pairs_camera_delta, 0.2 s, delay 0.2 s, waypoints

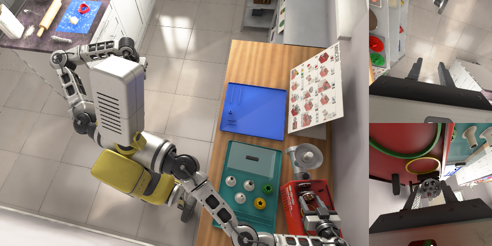R 490 301 929, 4 -47 88, -99 6 8, 50. L -222 -232 1180, 9 42 90, -98 -12 15, 40. Base. Camera 2076, -9 -42 -90

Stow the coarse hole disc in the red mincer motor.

R: position x=+0 y=+1 z=+2 rotation rx=+0.0 ry=+0.0 rz=+0.0 grip=-10 | L: position x=+0 y=+0 z=+0 rotation rx=+0.1 ry=-0.1 rz=-0.1 | base forward=+0 left=+0 turn_left=+0.0
